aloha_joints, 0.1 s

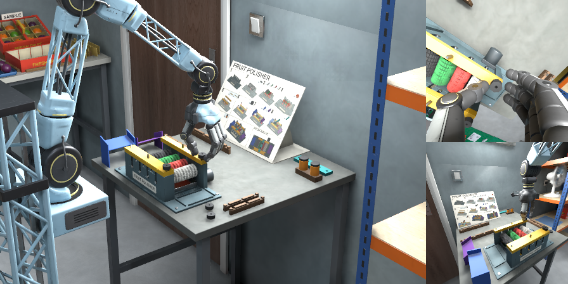R joints -2 9 -16 122 3 49 44, 540 -115 144, 0 0 -100, 49 -87 0, 33, tips 0 -29 176, 30 26 178, 0 27 178, -30 26 178. Torso joints 386. Base. Camera -761 -1801 1104, 57 72 -40, 78 -62 0
[-0.030, 0.160, -0.286, 2.138, 0.053, 0.852, 0.770, 0.21, 0.000, -0.029, 0.176, 0.030, 0.026, 0.178, 0.000, 0.027, 0.178, -0.030, 0.026, 0.178, 0.386, 0.000, 0.000, 0.000]

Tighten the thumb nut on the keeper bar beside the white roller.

[0.012, 0.158, -0.240, 2.138, 0.041, 0.850, 0.388, 0.22, 0.000, -0.029, 0.176, 0.030, 0.026, 0.178, 0.000, 0.027, 0.178, -0.030, 0.027, 0.178, 0.386, 0.000, 0.000, 0.000]
